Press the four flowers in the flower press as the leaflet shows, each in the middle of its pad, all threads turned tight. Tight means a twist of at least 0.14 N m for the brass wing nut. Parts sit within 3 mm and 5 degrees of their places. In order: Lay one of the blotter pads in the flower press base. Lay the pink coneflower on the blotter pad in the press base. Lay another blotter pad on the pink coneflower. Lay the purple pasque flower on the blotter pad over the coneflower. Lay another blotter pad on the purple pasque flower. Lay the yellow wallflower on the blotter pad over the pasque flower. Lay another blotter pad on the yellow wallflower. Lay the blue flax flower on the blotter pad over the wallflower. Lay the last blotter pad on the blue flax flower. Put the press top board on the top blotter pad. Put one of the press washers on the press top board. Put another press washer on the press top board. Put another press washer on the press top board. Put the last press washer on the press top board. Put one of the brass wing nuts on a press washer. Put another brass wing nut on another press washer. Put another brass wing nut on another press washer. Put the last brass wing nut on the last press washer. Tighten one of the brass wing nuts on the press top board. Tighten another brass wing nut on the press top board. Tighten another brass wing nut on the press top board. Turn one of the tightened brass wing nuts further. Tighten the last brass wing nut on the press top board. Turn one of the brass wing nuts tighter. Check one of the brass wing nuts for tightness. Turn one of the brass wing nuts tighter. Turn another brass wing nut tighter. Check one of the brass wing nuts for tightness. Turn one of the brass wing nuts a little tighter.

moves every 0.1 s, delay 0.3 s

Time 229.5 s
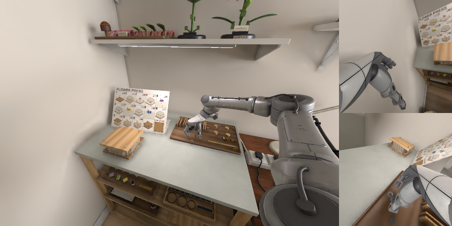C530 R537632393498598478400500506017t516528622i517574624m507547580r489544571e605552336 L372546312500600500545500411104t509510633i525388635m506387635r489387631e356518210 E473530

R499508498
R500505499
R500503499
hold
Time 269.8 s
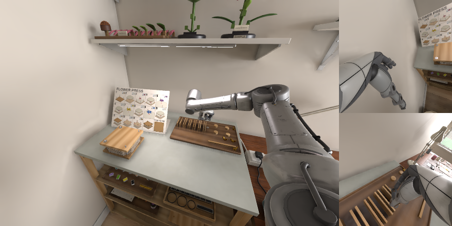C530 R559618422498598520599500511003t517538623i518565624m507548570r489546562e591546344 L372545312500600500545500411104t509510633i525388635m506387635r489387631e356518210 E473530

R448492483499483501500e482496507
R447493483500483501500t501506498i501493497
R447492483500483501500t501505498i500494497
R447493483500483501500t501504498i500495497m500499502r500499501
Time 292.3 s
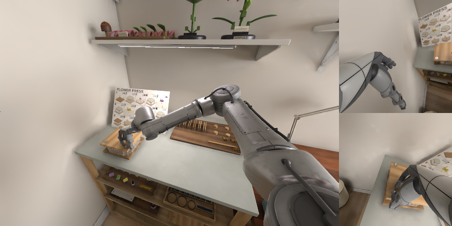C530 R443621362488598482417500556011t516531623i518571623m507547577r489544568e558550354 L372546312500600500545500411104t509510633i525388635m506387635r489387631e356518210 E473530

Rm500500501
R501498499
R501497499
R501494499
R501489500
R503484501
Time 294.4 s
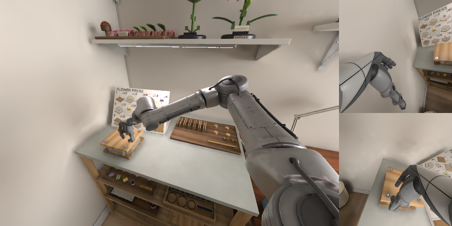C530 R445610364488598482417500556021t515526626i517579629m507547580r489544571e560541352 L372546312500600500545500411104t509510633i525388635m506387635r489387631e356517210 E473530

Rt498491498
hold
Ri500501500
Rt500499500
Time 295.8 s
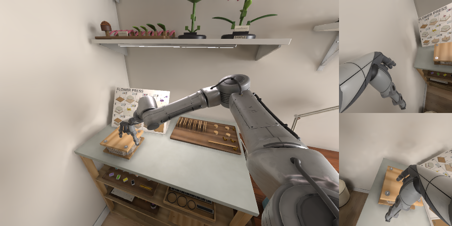C530 R448610364489598482415500553067t509493634i517605635m507547580r489544571e562540352 L372546312500600500545500411104t509510633i525388635m506387635r489387631e356517210 E473530

R556495506501486496500t502509500i500489500e536486486
R556497506500485496500t502510500i500489500
R556499506500485496500t502510500i500489500
R556501506500486497500t502509500i500489500
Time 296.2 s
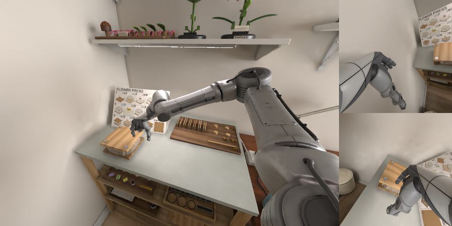C530 R466607366496598483408503539048t511505634i517591636m507547580r489544571e576533348 L372546312500600500545500411104t509510633i525388635m506387635r489387631e356517210 E473530

R557502506500486497500t501508500i499489500
R557503507500486497500t501508500i499494500e526502486
R556505507500486498500t501508500i500494500
R556506507500486499500t501510500i500496500
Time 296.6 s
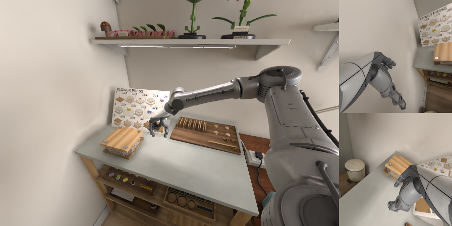C530 R489607369504599484402507519029t513517634i517578636m507547580r489544571e591531341 L372546312500600500545500411104t509510633i525388635m506387635r489387631e356518210 E473530

R556506508500486499500t500500499
R556506508500486499500t500505499i501492498m500500499r500500499
R556507508500486500500t500501500i500499500m500500501r500500501
R557509508500486500500t500503501e513503490
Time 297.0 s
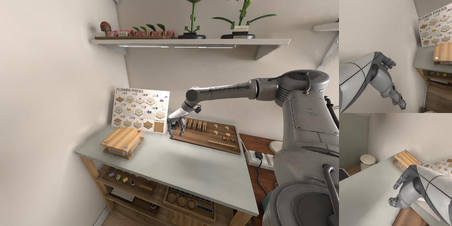C530 R513609373508599486400508499015t515527634i516570636m507547580r489544571e603533334 L372546312500600500545500411104t509510633i525388635m506387635r489387631e356518210 E473530

R556509508501487501500t500503501m500500501r500500501e510502492
R555509508501487501500t500502500i500499500
R555510509501487501500t501503500i500500499
R555510510501487502500
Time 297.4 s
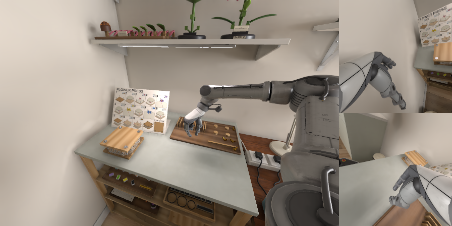C530 R536612376510599489402508480011t515530634i517567636m507547580r489543571e611535328 L372546312500600500545500411104t509510633i525388635m506387635r489387631e356518210 E473530

R556510511501487502500i500501500
R556511510501487502500
R554512511501487503500e496510506
R552512511502488503500e494510509
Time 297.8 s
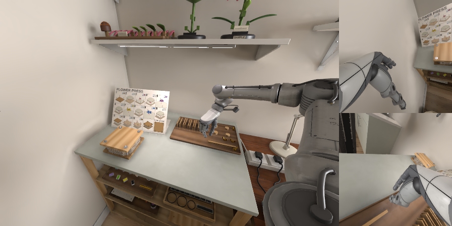C530 R559616381508599493408505462007t516533634i517566635m507547581r489544572e615537325 L372546312500600500545500411104t509510633i525388635m506387635r489387631e356518210 E473530

R549510512502488503500
R544510511502489502500
R535508509502492501500
R526506506501494501500
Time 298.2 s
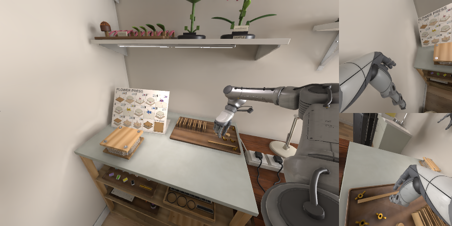C530 R581621386503600497416501446007t516533634i517567635m507547581r489544572e615540326 L372546312500600500545500411104t509510633i525388635m506387635r489387631e356518210 E473530

R517504504501496500500
R510502502501497500500
hold
hold
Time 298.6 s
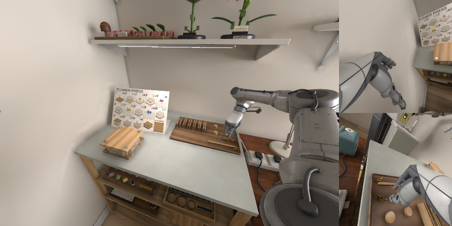C530 R597625390500600499423499436007t516534634i517567635m507547581r489544572e612546329 L372546312500600500545500411104t509510633i525388635m506387635r489387631e356518210 E473530

R500499499500500499500
hold
hold
hold
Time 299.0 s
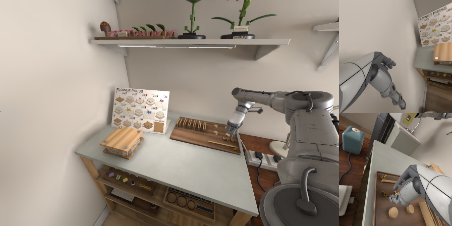C530 R599626391499600500425499434007t516534634i517567635m507547581r489544572e612548330 L372546312500600500545500411104t509510633i525388635m506387635r489387631e356518210 E473530

hold
R499498498
R498498498
R498498498
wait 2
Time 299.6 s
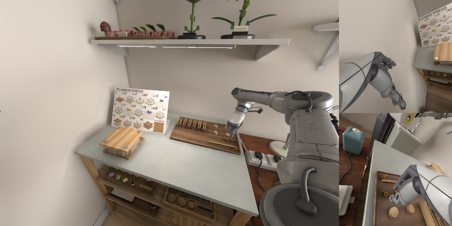C530 R600626391500600500425500434007t516534634i517567635m507547581r489544572e611548330 L372546312500600500545500411104t509510633i525388635m506387635r489387631e356518210 E473530

R499501499500498500500
R498505499500495500500
R497510500501493500500
R497513500501493500500
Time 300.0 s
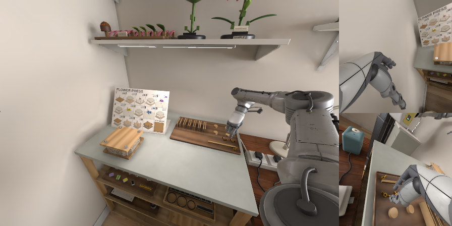C530 R599626391500600500425500434007t516534634i517567635m507547581r489544572e612547330 L372546312500600500545500411104t509510633i525388635m506387635r489387631e356518210 E473530

R499513499500495500500
R499512498
R499509498
R500505499
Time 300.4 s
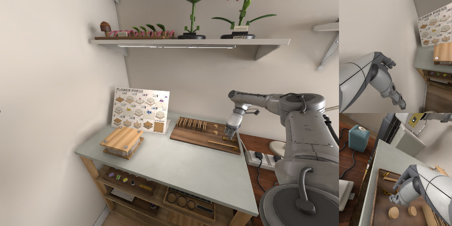C530 R598631391500600500432500427007t516534634i517567635m507547581r489544572e610550332 L372546312500600500545500411104t509510633i525388635m506387635r489387631e356518210 E473530

R500501499
hold
hold
Rt501504500i500497500
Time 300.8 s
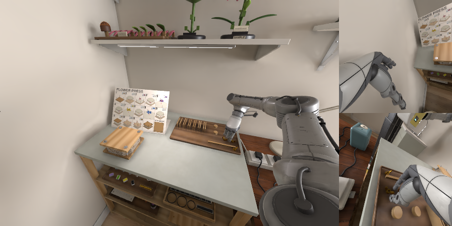C530 R598634391500600500432499426007t516534634i517567635m507547581r489544572e608553333 L372546312500600500545500411104t509510633i525388635m506387635r489387631e356518210 E473530

R499499499t501505500i500495500
Rt501505500
Rt501505500i501495500
Rt501505500i501495500
Rt501505500i501495500
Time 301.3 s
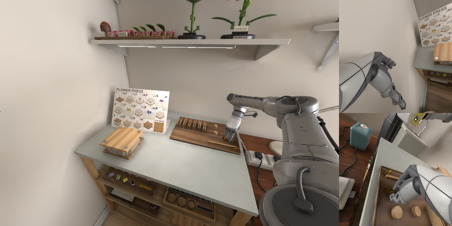C530 R598635391500600500432500426002t516537634i517564636m507547581r489544572e608553333 L372546312500600500545500411104t509510633i525388635m506387635r489387631e356518210 E473530

Rt501505500i501495500
Rt501507498i501493498m500500499
Rt502522490i504477489m500500497r500500497
Rt505536480i507465478m500500496
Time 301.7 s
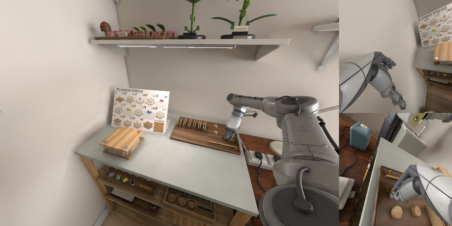C530 R598635391500600500432500426000t517542635i518559636m507547581r489544572e608553333 L372546312500600500545500411104t509510633i525388635m506387635r489387631e356518210 E473530

Rt505540476i508462474r500500497
Rt505540477i508462475m500500497r500500497
Rt505539478m500500497r500500497
Rt505538478i508461475m500500497r500500497
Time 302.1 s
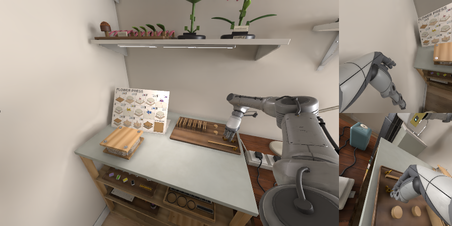C530 R598635391500600500432500426000t518544634i518557635m507547577r489544569e608553333 L372546312500600500545500411104t509510633i525388635m506387635r489387631e356518210 E473530

Rt505538478m500500497r500501497
R500498498t505538478m500500497r500501497
R500496498t505538478m500500497r500501497e497498502
R499493498t505538478m500500497r500501497e497495501
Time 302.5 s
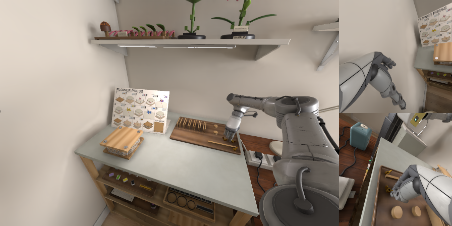C530 R598635391500600500432500426000t518545634i518557635m507547574r489544565e608553333 L372546312500600500545500411104t509510633i525388635m506387635r489387631e356518210 E473530

R499489499t505538478m500500497
R500486499t505538478m500501497r500501498
R500484499t505538478r500501499
R500483498t505538478m500501499
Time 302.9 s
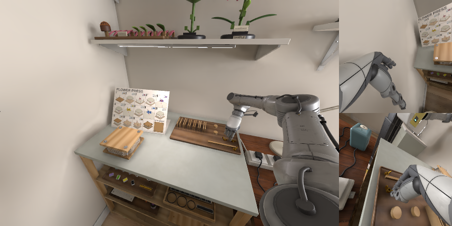C530 R598633391500600500432500426000t518545633i518557635m507547570r489545562e608552333 L372546312500600500545500411104t509510633i525388635m506387635r489387631e356518210 E473530

R499484498t505538478
R499488498t505538478
R500492499t505538478
R500496499t504538478
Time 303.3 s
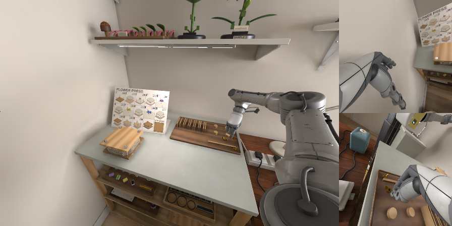C530 R598627391500600500432500426000t518545633i518557635m507548568r489546560e609549332 L372546312500600500545500411104t509510633i525388635m506387635r489387631e356518210 E473530

Rt504538478
Rt504538478
Rt504538478
Rt504538478
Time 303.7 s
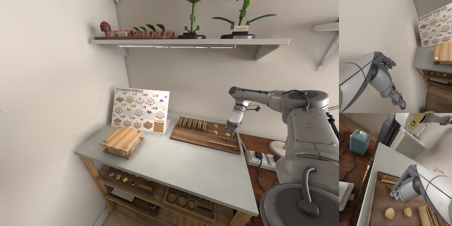C530 R598624392500600500432500426000t518545633i518557635m507548568r489546560e610547332 L372546312500600500545500411104t509510633i525388635m506387635r489387631e356518210 E473530

Rt504538478
R496498498t504538478
R491496496500502499500t504538478
R481493494500505498500t504538478
R470490492500508498500t504538478
R459488491499511498500t504538478
R451486490499513497500t504538478e501485496
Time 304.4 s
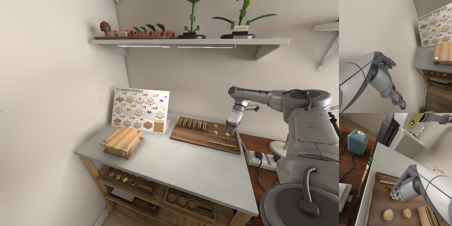C530 R596624391501600500431500428000t518545633i518557635m507548568r489546560e610547331 L372546312500600500545500411104t509510633i525388635m506387635r489387631e356518210 E473530

R446486489499514497500t504538478
R444486489499514498500t504538478
R445486490499514499500t504538478
R446487491500513499500t504538478
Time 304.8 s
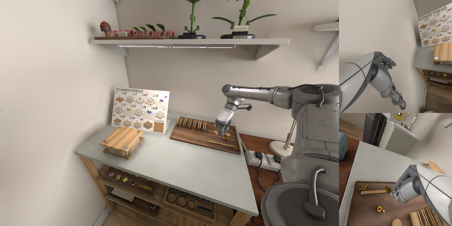C530 R578619387505600498420503440000t518545633i518557635m507548568r489546560e613541328 L372546312500600500545500411104t509510633i525388635m506387635r489387631e356518210 E473530

R445488491501513499500t504538478
R445488491501513499500t504538478e490493507
R444488491501513499500t504538478e488494509
R444489491501513500500t504538478e486496511
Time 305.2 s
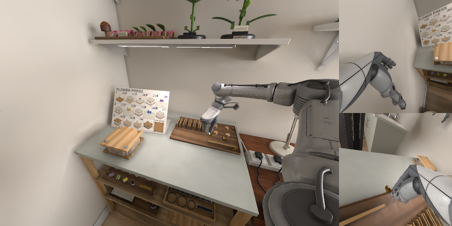C530 R556614384508600496410506456000t518545633i518557635m507548568r489546560e612538328 L372546312500600500545500411104t509510633i525388635m506387635r489387631e356518210 E473530

R444490491501512501500t504538478e484496512
R446491492501512501500t504538478e482496513
R445492492502512501500t504538478e480497514
R445493492502511501500t504538478e477497515
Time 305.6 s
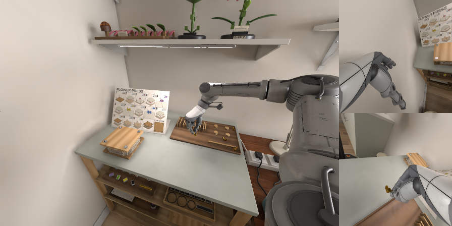C530 R533610380510599495404508474000t518545633i518557635m507549568r489546560e609535330 L372546312500600500545500411104t509510633i525388635m506387635r489387631e356518210 E473530

R445493492502511502500t504538478e475496515
R444493492502511503500t504537478e472496516
R445494491503511503500t504537478e470496516
R445495491503510503500t504537479e467496516
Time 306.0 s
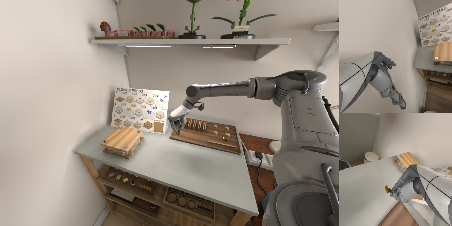C530 R510607377508600495401508490000t518545633i518557635m507549568r489546560e601533336 L372546312500600500545500411104t509510633i525388635m506387635r489387631e356517210 E473530

R445496491503510503500t504537479i508460474
R445498491502510503500t504537479
R445499491502510504500t504537479
R446501491503510504500t504537479
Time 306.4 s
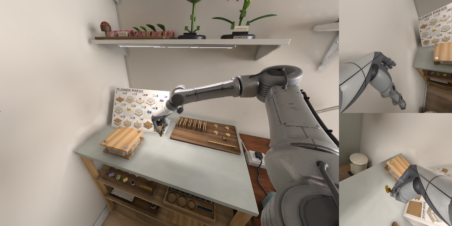C530 R486605374505600497400505506000t518545633i518558635m507549568r489546560e589531342 L372546312500600500545500411104t509510633i525388635m506387635r489387631e356518210 E473530

R449503490503510504500t504537479e460506512
R452504490502509504500t504537479
R458505491502507503500t504537479
R466506493502506503500t504537479
